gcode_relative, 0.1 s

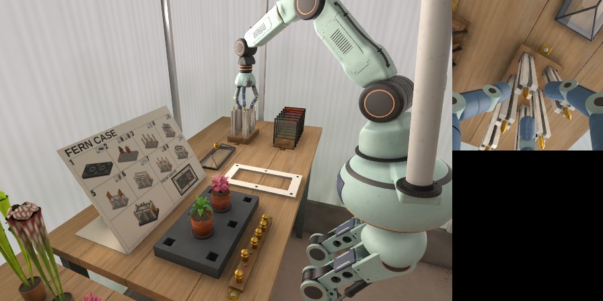R 494 -244 189, 1 0 -100, 100 -1 1, 40, tips 0 -28 146, 24 14 147, -24 14 147. Base. Camera 99 879 504, 37 -83 -42, -92 -40 -2

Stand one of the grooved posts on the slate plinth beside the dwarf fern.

G91 G1 X-0.1 Y-0.1 Z-9.3 A0.0 B0.0 C0.0 S40.2
